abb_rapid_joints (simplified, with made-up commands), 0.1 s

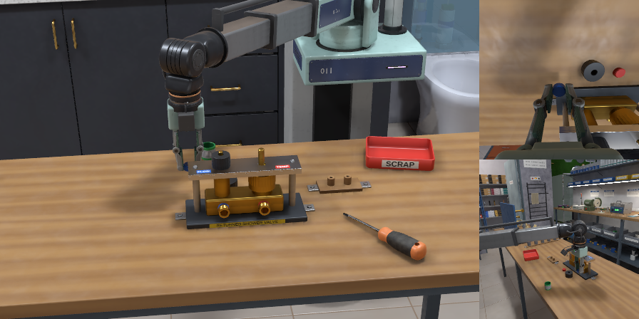R joints 34 97 192 192 0 -96 -34, 745 -470 81, 0 0 -100, 0 100 0, 23. Torso joints 503. Base. Camera 2130 -461 798, -89 6 -46, 8 100 -2
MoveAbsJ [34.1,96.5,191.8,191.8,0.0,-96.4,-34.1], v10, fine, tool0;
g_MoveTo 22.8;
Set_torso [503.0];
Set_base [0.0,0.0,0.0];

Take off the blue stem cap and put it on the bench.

MoveAbsJ [34.3,93.4,188.7,188.7,0.0,-93.2,-34.3], v300, fine, tool0;
g_MoveTo 13.1;
Set_base [0.0,0.1,0.0];
